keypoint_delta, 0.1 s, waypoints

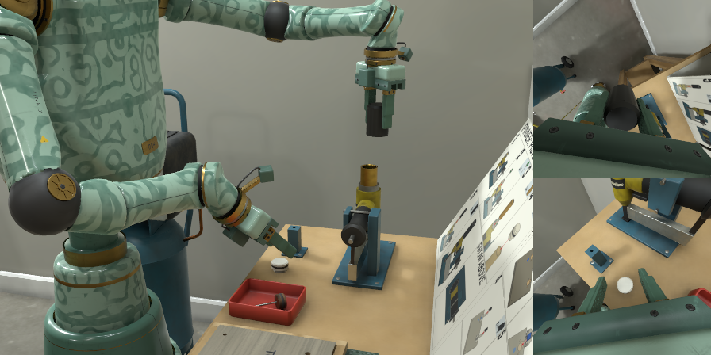R 8 484 1074, 59 71 38, 55 -1 -83, 56. L 230 309 1320, -1 100 0, 47 1 -88, 46. Base. Camera 1337, -1 31 95, 100 3 0

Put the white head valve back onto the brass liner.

R501519499499500501501499503 L499500500497501510505501491 B500500500
